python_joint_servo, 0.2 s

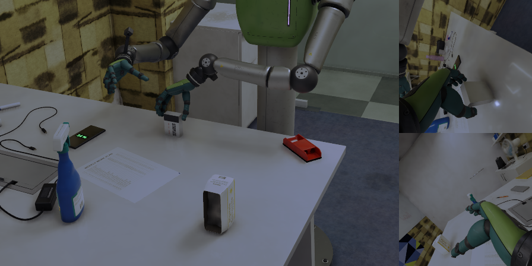R joints -7 37 15 108 87 -29 31, 549 -344 277, 53 83 -19, 85 -51 15, 96, tips 15 -12 123, 21 106 124, 4 106 125, -13 107 122, -28 104 102. L joints 45 -8 -90 89 16 -57 -3, 363 -286 79, 53 -5 -85, 9 100 0, 74, tips 15 -4 125, 21 -93 126, 4 -93 125, -12 -93 122, -28 -93 108. Camera 2075 488 984, -82 -33 -46, -35 94 -4
right.servo_j([-0.115, 0.644, 0.263, 1.889, 1.523, -0.513, 0.542])
right.gripper.move(0.096)
right.move_thumb(0.015, -0.012, 0.123)
right.move_index(0.021, 0.106, 0.124)
right.move_middle(0.004, 0.106, 0.125)
right.move_ring(-0.013, 0.107, 0.122)
right.move_little(-0.028, 0.104, 0.102)
left.servo_j([0.792, -0.137, -1.569, 1.549, 0.274, -0.986, -0.060])
left.gripper.move(0.074)
left.move_thumb(0.015, -0.004, 0.125)
left.move_index(0.021, -0.093, 0.126)
left.move_middle(0.004, -0.093, 0.125)
left.move_ring(-0.012, -0.093, 0.122)
left.move_little(-0.028, -0.093, 0.108)

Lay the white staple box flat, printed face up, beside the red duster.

left.servo_j([0.777, -0.132, -1.577, 1.523, 0.259, -0.954, -0.062])
left.gripper.move(0.071)
left.move_thumb(0.015, -0.008, 0.125)
left.move_index(0.021, -0.091, 0.126)
left.move_middle(0.004, -0.092, 0.125)
left.move_ring(-0.012, -0.092, 0.122)
